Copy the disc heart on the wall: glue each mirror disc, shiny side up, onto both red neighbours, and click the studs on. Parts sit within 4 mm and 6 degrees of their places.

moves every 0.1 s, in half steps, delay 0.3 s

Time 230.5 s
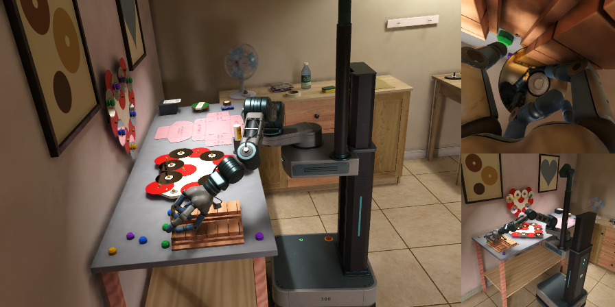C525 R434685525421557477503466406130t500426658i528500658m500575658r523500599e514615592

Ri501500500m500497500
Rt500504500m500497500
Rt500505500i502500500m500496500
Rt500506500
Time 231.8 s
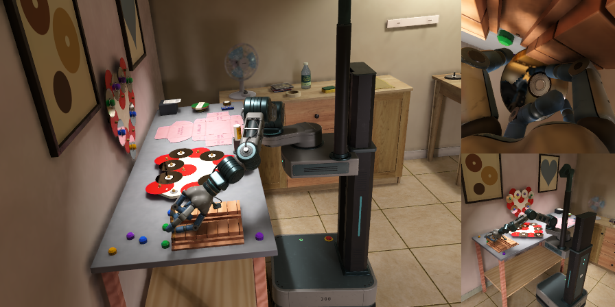C525 R434685525421557477503466406113t500437657i529500657m500569658r523500598e514615592

R518452518477524489500m500495500
R524456528466536485500t500505501r500500501
R522464536461542483500t500507499r500500499
R513474542460544481500
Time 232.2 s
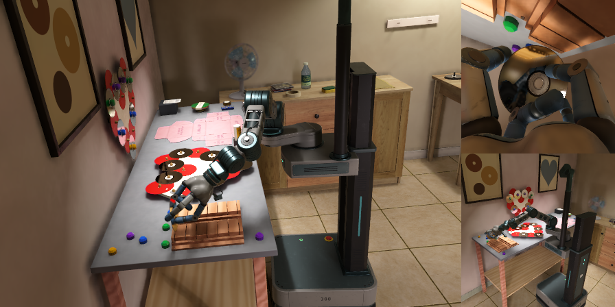C525 R435675526421557478497460408114t500433658i528500658m500566658r524500599e515610594

R502484550461546483500
R491492555461548488500
R487496557461548488500
R485498558461546488500
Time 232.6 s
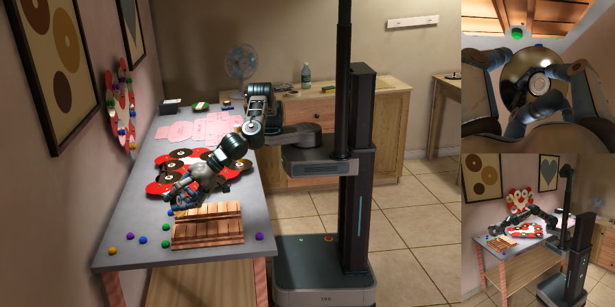C525 R439668534423562485465439429113t500436658i528500658m500568658r524500599e517604599

R483500561463546487500
R482500560463548487500
R483504557461548488500e485502534
R485506556462548489500
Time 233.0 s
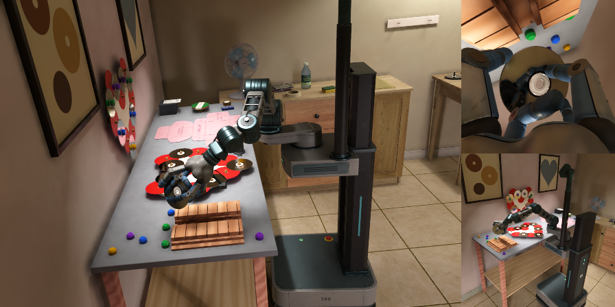C525 R437667547425566493440428466113t500436658i528500658m500568658r524500598e516602605

R484508559463548493500
R485512556464548495500
R485516556467550496500
R485516556468552498500
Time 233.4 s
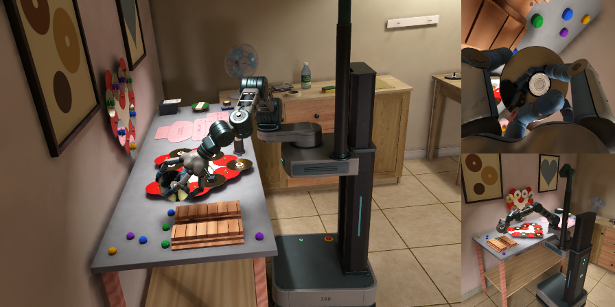C525 R434668558429570499430429505113t500436658i528500658m500568658r524500598e513601613

R486518553468552498500
R486520553468552498500
R483522557466552498500
R485524556466552498500
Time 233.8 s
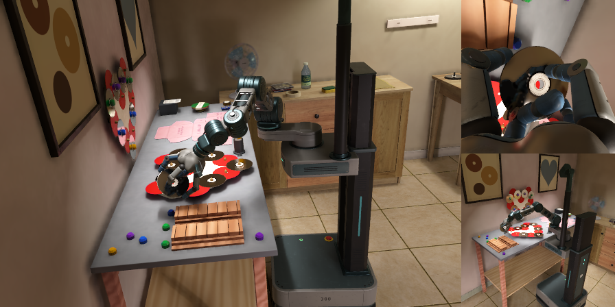C525 R430672571432573508440439552113t500436658i528500658m500568658r524500598e510602618

R487526553466552498500
R487528548468552498500
R488534545469552499500
R490538540470552503500
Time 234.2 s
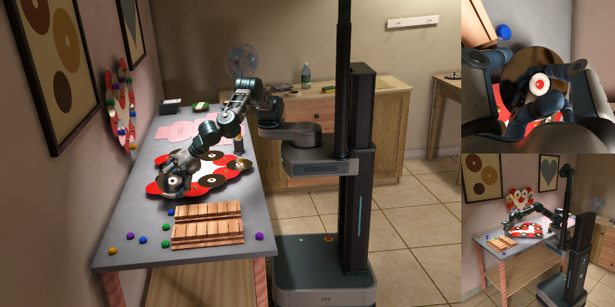C525 R427677583437577514467457584113t500436658i528500658m500568658r524500598e507604622

R495534531478544504500e489530505
R497526521486532502500
R499516512492518502500
hold
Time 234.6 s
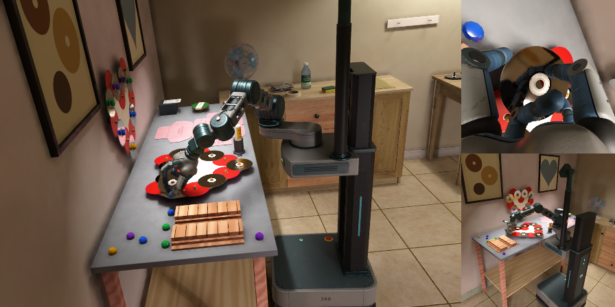C525 R425685593443580520503478597113t500436658i528500658m500568658r524500598e504607626

hold
hold
R497512499502498499500
R496524500504500498500
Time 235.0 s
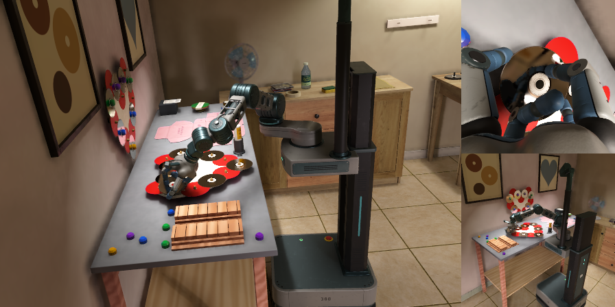C525 R425687595445580522514483598113t500436658i528500658m500568658r524500598e503611626

R496524500504500500500
R499520498
R502516499
R500514500
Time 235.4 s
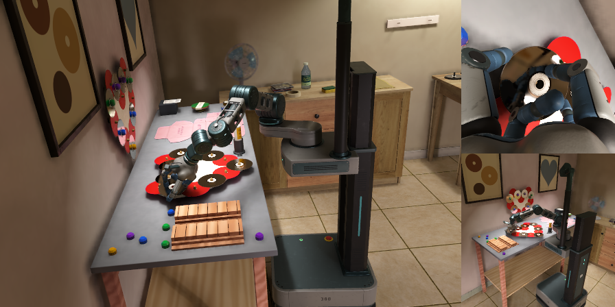C525 R424691595445580523514481597113t500436658i528500658m500568658r524500598e502612625

hold
R500504500
hold
hold
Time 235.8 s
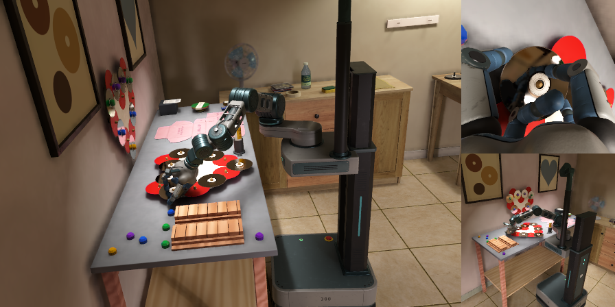C525 R424694595445580524513480597113t500436658i528500658m500568658r524500598e502614624

Rt500491500m500505500
Rt500488499i501500499m500507499
Rt500488499i502500499m500507499
Ri501500500
Rt500499500m500502500
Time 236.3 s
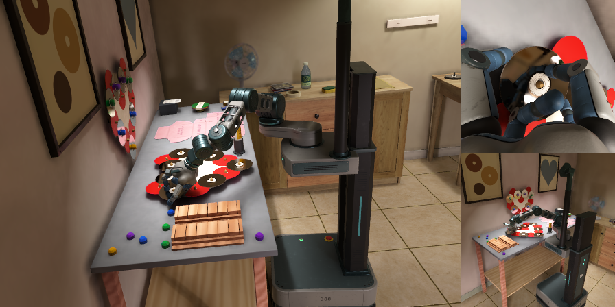C525 R424694595445580524513481597115t500434658i528500658m500568658r524500598e502614624

Rt500502501i499500500
hold
Ri499500500m500499500
hold
hold
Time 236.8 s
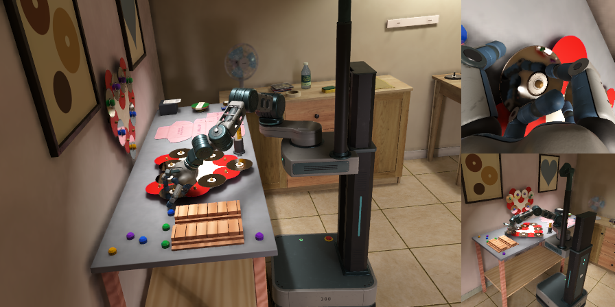C525 R424694595445580524513480597132t500424657i529500658m500575657r524500598e502614624

R498488496
R498478492
R498466487
R498460486
R498464486
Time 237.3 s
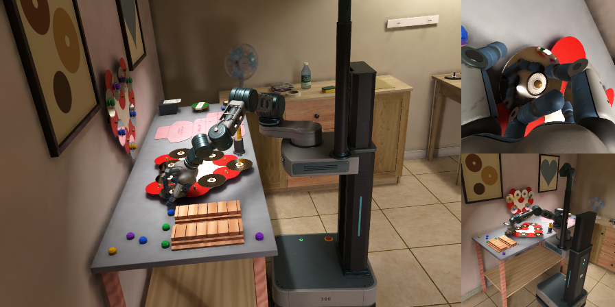C525 R424693594445580524513481597130t500425658i528500658m500575657r524500598e502614624

R498474492
R500486496
hold
hold
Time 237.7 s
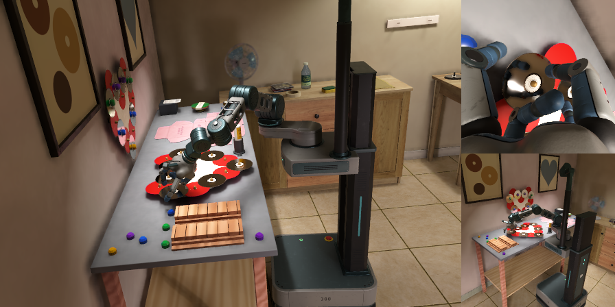C525 R423685591445580523513481597130t500425658i528500658m500574657r524500598e502611622

hold
R513498490503492496500t500511500i502500500m500487500r462500552
R526496476506482490500r446500559
R546494458513470485500t500511500m500487500
R560492445516460482500t500511500m500488500
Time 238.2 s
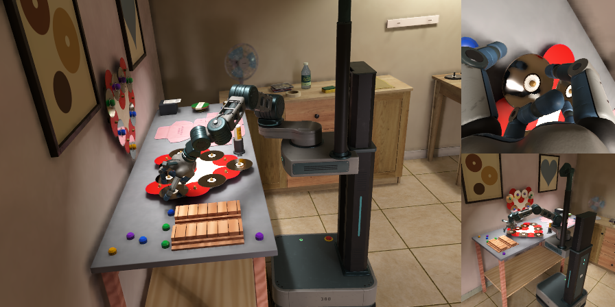C525 R424684591445580524513480597130t500426658i528500658m500574657r523500600e502610621

R569492436517452476500t500511500m500488500
R573492434519450475500t500512500m500488500
R574492432519450475500t500512500m500488500
R574492432519450475500t500512500m500488500
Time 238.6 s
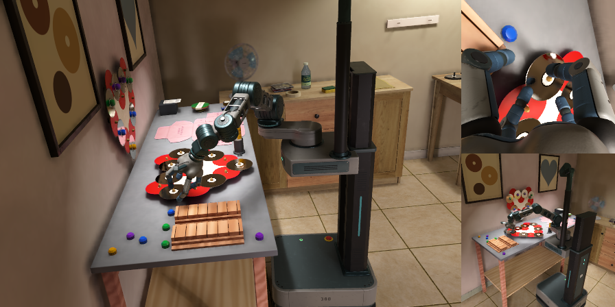C525 R434683581449584518486471595097t500441658i530500658m500558657r472500657e506607619

R574492432519450475500t500513500m500488500
R574494432519450475500t500513499m500488500
R574496432517448476500t500508500m500492500
R575496433514448478500t500506498i490500496m500491497r509500497
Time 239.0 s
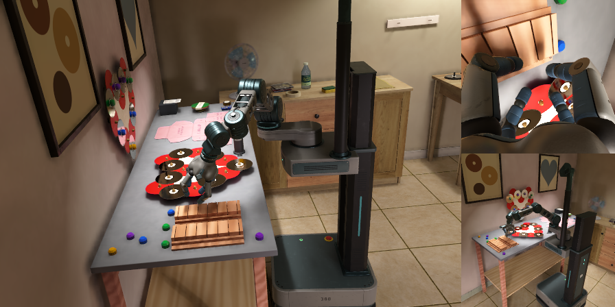C525 R449682568458590514451465580072t500455658i530500658m500545657r470500657e510603614

R575496433508446480500t500504500i501500500m500496500r499500500
R574498432506444480500t500506498i491500497m500491497r509500497
R575498433504444480500t500513495i483500492m500481492r518500492
R572500433504444480500t500501500i499500500m500499500r501500500e512512474
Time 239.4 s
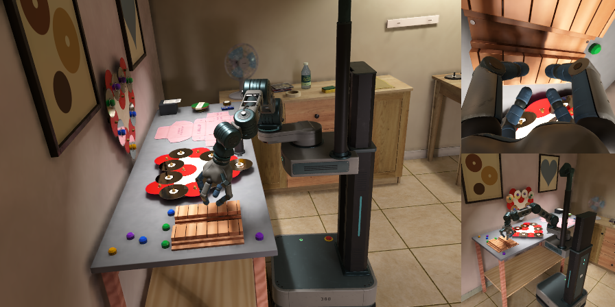C525 R467681552470595511417468546045t500468657i526500656m500532656r473500656e515602605

R574500432504444480500t500495502i510500503m500506503r490500503e511518468
R572502433505444482500m500510505r486500505
R572506433505444482500
R569510436504444480500t500499501
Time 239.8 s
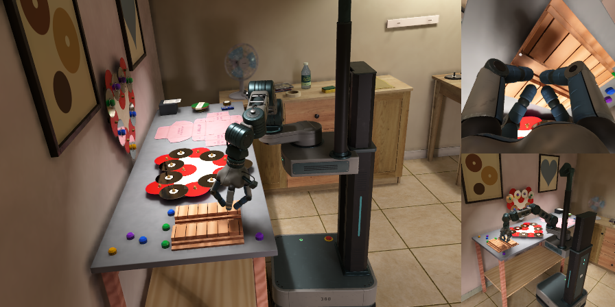C525 R483681537481598505402480506029t500475655i519500653m500523654r481500653e518602599

R557528448500446482500
R543544460497450484500
R527544474497462488500
R515536484498476492500
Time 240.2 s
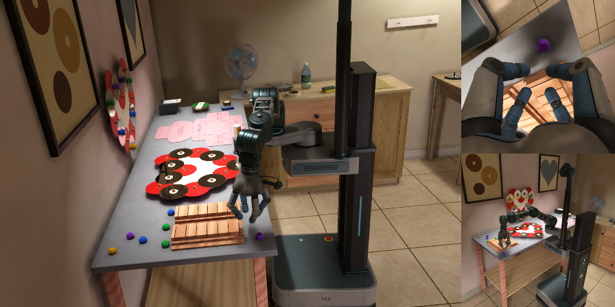C525 R499683523493600503407494464042t500469657i530500657m500530657r470500657e521607591

R506520493497488495500
hold
R499500503
hold
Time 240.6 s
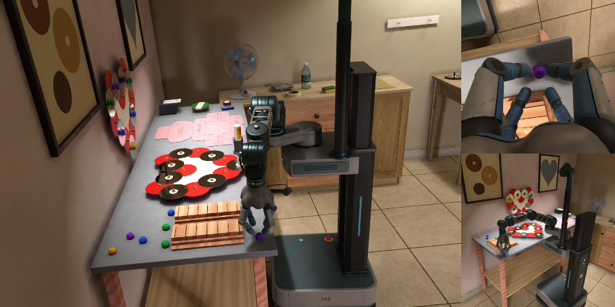C525 R504691518499600501418500442042t500469658i530500657m500530657r470500657e520613587

R500502500
R500512500
R499524498
R499530498
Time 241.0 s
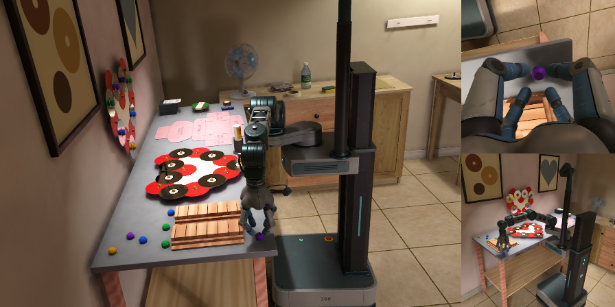C525 R504691518500600500419500442042t500469658i530500657m500530657r470500657e519614587

R500526500
R501514502
hold
R500500500
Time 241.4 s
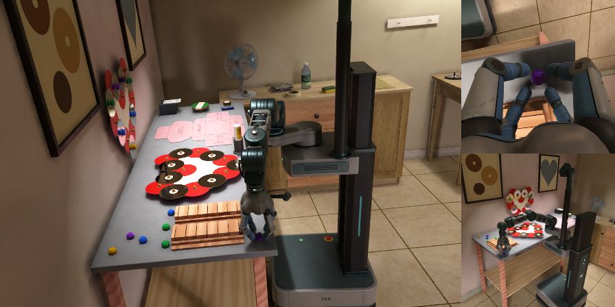C525 R504696517500600500419500442042t500469658i530500657m500530657r470500657e518615586

hold
Rt500505500i496500501m500496501r504500501
hold
Rt500506500i496500500m500495500r505500500
Rt500506500i495500500m500494500r506500500
Rt500505500i494500500m500494500r506500500
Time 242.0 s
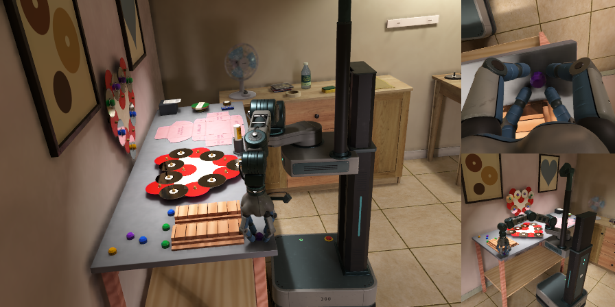C525 R504697517500600500418500442040t500470658i530500657m500529657r471500657e518616586

Rt500506500m500494500r506500500
Rt500501500i495500500m500499500r503500500
Rt500503499i497500499m500496498r504500498
Rt500506497i491500496m500489495r510500495
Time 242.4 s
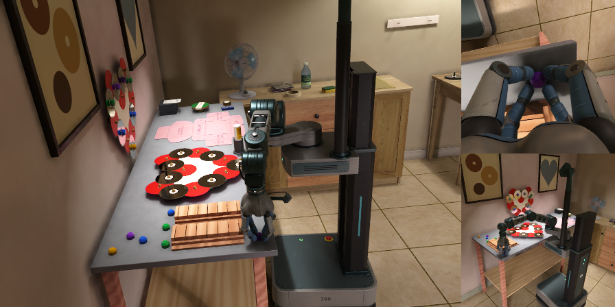C525 R504697517500600500419500442026t500478658i524500658m500523658r477500658e518616586

Rt500510495i486500493m500484492r515500492
Rt500511495i484500492m500482492r517500492
Ri485500492m500483492r516500492
hold
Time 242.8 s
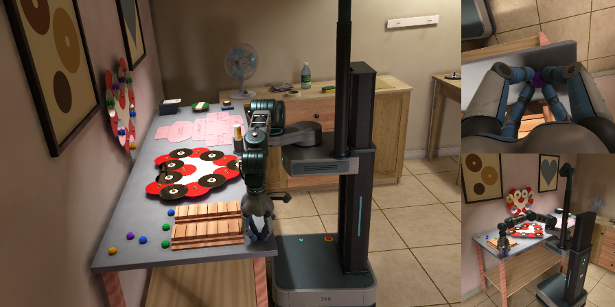C525 R504697517500600500418500442024t500479658i521500658m500522658r479500658e518616586

Rt500510495
Rt500507497i490500496m500488495r511500495
R500498500
R500480500i490500495
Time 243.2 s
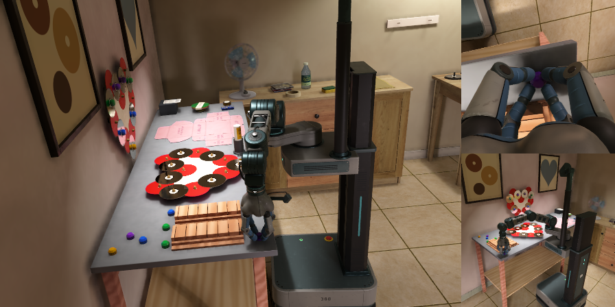C525 R504697517500600500419500442023t500480657i521500657m500521658r479500657e518616586

R499460503m500487494e500488509
R493440512e496478515
R482432526e491468528
R461450558
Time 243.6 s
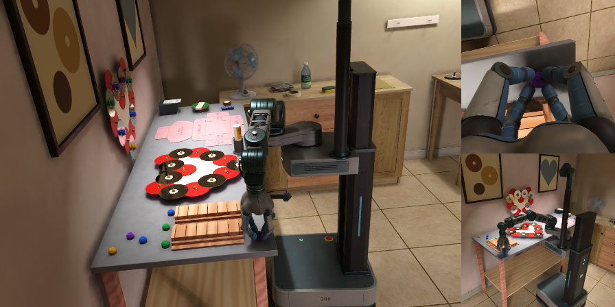C525 R504695517500600500419500442023t500480657i521500657m500522658r479500657e519615586

R445474588
R433488605t500508496i488500494m500486493r513500494
R431492606i487500494m500485493
R431492606
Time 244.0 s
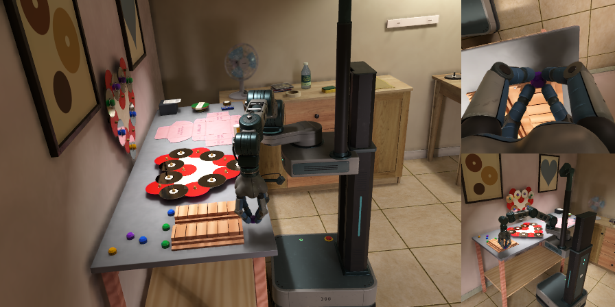C525 R499684526500600500419500442023t500480657i521500657m500522658r479500657e517609593

R431492606
R429492607t500509496m500485493r514500494
R431494606e478486579
R431494606
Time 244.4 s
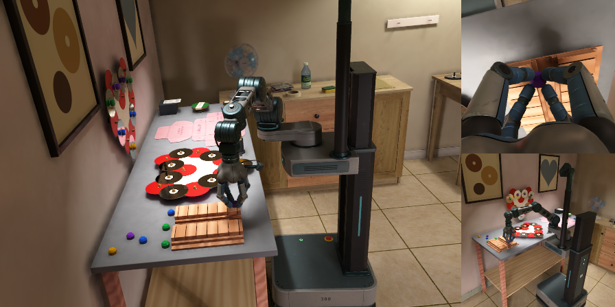C525 R484682549500600500419500442023t500480657i521500657m500521658r479500657e510601612

R432494608i486500493m500484492r515500493
R431496606t500510496i485500493m500483492r516500492
R431496606
R429498607
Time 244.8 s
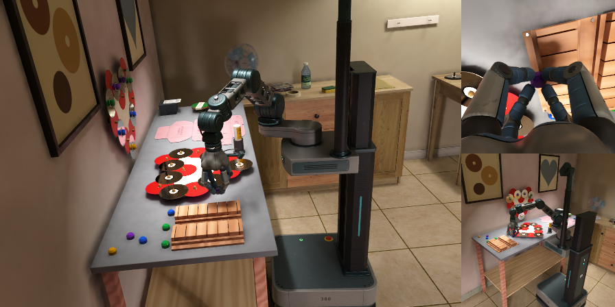C525 R469680572500600500419500442023t500480657i521500657m500521658r479500658e505597630

R431498606
R431500606
R431500606
R431500606
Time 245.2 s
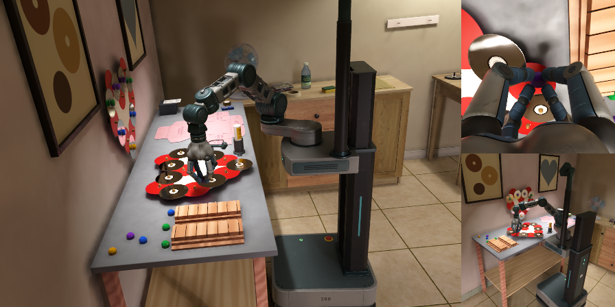C525 R454680595500600500419500442023t500480657i521500657m500521658r479500658e501594644

R431500606e475516550
R431502606
R430502609
R431502606
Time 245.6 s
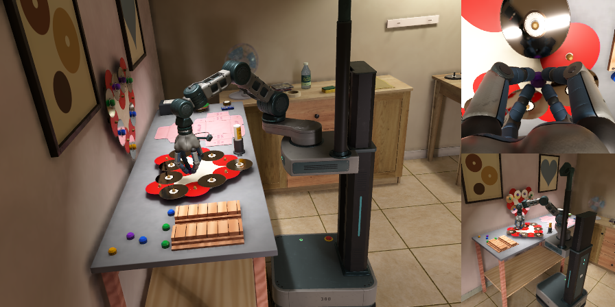C525 R439680617501600500419500442023t500480657i521500657m500521658r479500658e497593655

R433504605
R435508597
R442516587
R459524562
